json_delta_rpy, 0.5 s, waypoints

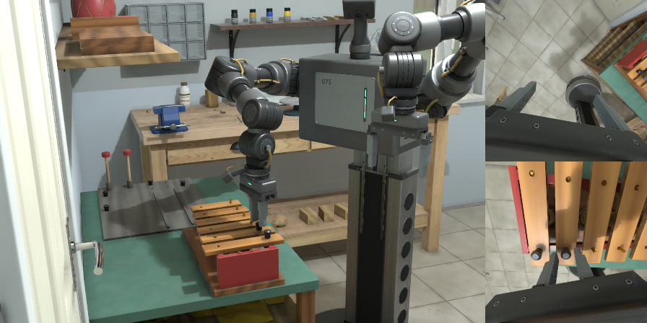R 537 12 148, 0 0 -100, -23 -97 0, 30. L 500 389 364, 0 0 -100, 0 -100 0, 110. Base. Camera 1559 967 740, -68 -67 -29, -70 72 -3

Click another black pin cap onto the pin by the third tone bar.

{"right": {"position": {"x": 10.1, "y": -147.1, "z": 24.3}, "rotation": {"roll": -1.0, "pitch": -4.3, "yaw": -3.5}, "grip": 0.41}, "left": {"position": {"x": -0.2, "y": -0.1, "z": 0.1}}, "base": {"forward": -0.1, "left": 0.0, "turn_left": 0.0}}
